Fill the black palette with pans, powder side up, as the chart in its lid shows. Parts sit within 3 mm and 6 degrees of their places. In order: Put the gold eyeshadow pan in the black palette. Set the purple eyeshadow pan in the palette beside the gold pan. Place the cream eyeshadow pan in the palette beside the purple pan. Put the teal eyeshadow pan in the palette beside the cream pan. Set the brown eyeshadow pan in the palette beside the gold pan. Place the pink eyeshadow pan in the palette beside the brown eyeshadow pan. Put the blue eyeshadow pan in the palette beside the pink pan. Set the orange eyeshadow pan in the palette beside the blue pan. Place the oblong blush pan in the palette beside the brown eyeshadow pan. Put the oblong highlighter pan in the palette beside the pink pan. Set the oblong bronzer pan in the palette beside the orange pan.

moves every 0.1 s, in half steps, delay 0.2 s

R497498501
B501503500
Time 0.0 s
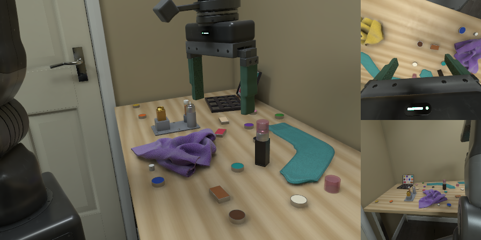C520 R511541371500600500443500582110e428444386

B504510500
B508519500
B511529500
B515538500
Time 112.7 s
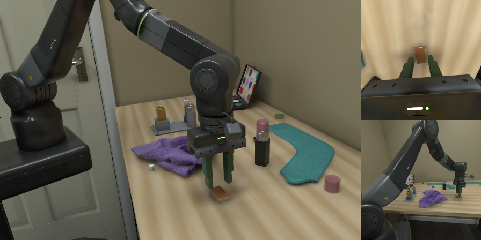C520 R511592393500600501406500467033e453477439

R499516502499496502505
R500532500497494501500
R500532500498496499500
R497520501
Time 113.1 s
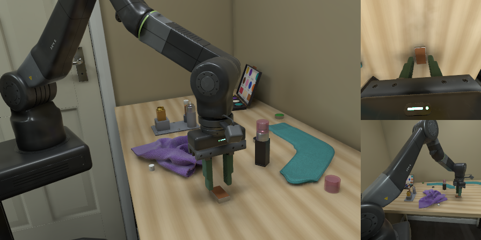C520 R511595393499600500406500465033e453478439

R497508501
R497502501
hold
hold
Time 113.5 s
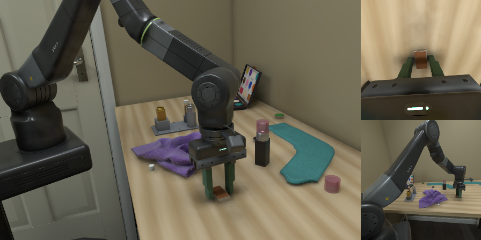C520 R511599393500600500407500464038e455481438

hold
hold
R497498501500500500486
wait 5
R499490502
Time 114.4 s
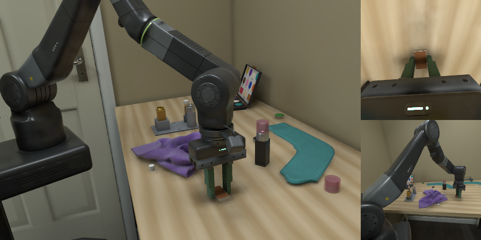C520 R511599393500600500407500464027e455481438

R499478506500500500495
R501460521
R506442545500502500500
R509438570502504501500
R512444587502506501500
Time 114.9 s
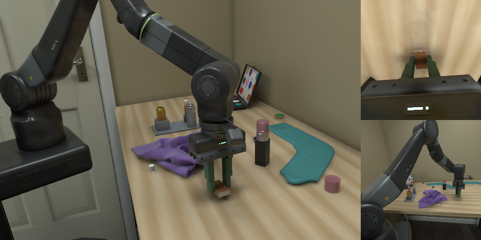C520 R511594395500600500407500464027e454478440

R512454596502506501500
R512460603502506501500
R511466604501506498500
R508474605501506498500
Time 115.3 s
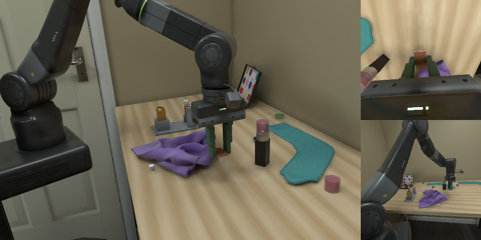C520 R514582413499600500405500468027e449469451

R507480607502506501500
R509484608502506501500
R507492609500506500500
R504496610500506500500
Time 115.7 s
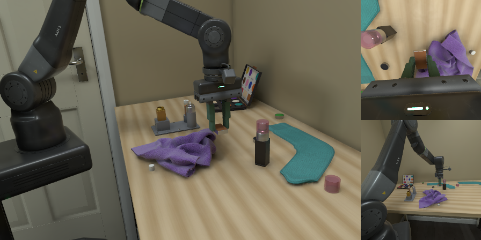C520 R517576437500600501404500472027e446464464

R505496608500506500500
R505500608501506498500
R504504610501506498500
R503506607502506501500
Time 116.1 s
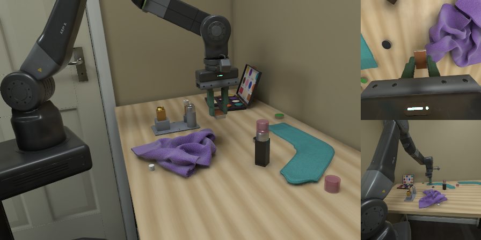C520 R519576461499600500403499477027e445463476

R503508607502506501500
R505510608500506500500
R505512608501506498500
R505514608501506498500
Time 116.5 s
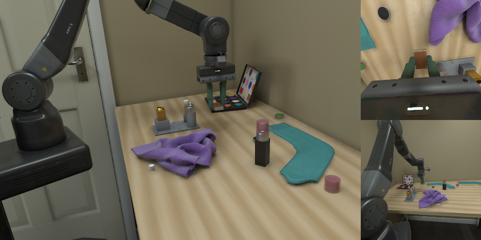C520 R521577485499600500402499482027e446464487

R505516608500506500500
R506520606500506500500
R506520606501506498500
R504522605503506499500
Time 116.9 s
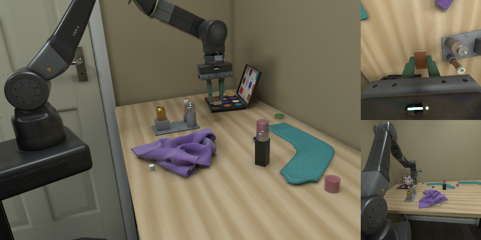C520 R522581509500600500401500486027e448468499

R504528601502506501500
R505532593500506500500
R506532573
R502528543
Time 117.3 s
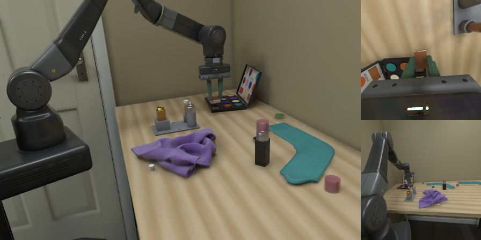C520 R524586533499600500400499491027e450476512

R500518518
hold
hold
R498498499
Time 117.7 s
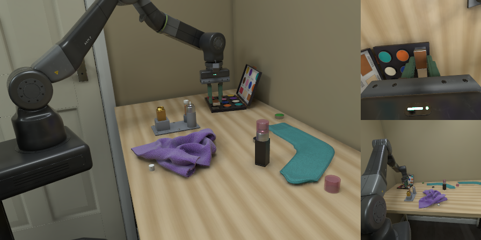C520 R525593544500600500400500493027e452482519

hold
hold
hold
R499498497
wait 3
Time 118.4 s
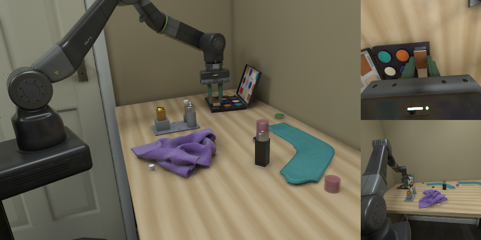C520 R525593544500600500400500493027e452483519

R498506499500502500500
R498514499
R497516501501502498500
R497512501
R496510498
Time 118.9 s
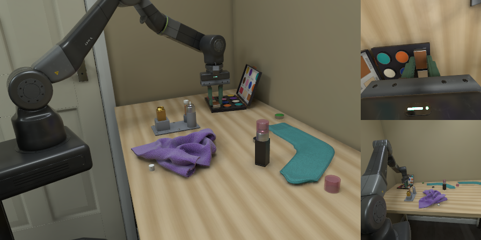C520 R525595544500600500400500494027e453483519

R498508499
R498504499
hold
hold
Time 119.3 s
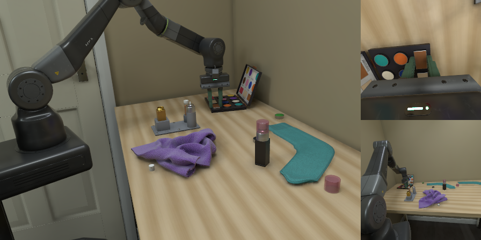C520 R525598544501600500400501494027e454484519

R498498499500500500510
R498498499500500500506
hold
hold
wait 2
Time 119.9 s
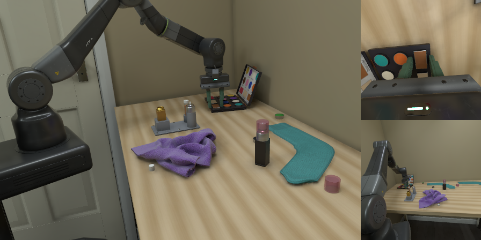C520 R525598544501600500400501494033e454484519

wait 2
R498486499
R496470498499500502500
R491444496
R484424492
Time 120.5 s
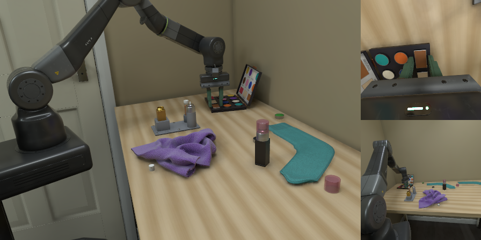C520 R525596544500600500400500494033e453484519

R472414485
R459416479
R454422476
R457430480
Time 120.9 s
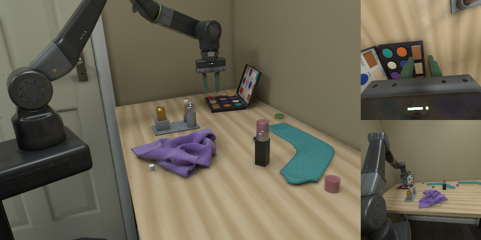C520 R521579541500600500400500494033e447475515

R467448485
R479468488
R490486493
hold
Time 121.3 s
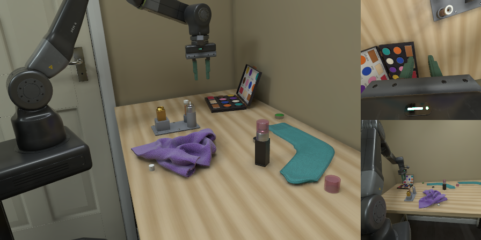C520 R512566537500600500400500494033e435463509

hold
hold
hold
hold
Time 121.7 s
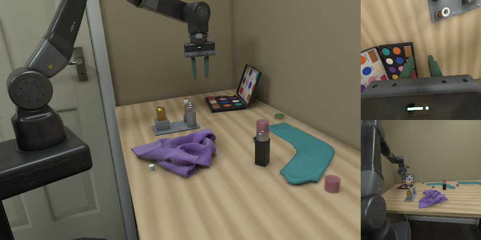C520 R512565537500600500400500494033e435463509

hold
hold
hold
hold
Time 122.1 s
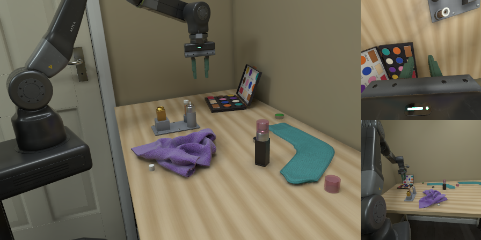C520 R512565537500600500400500494033e435463509

done
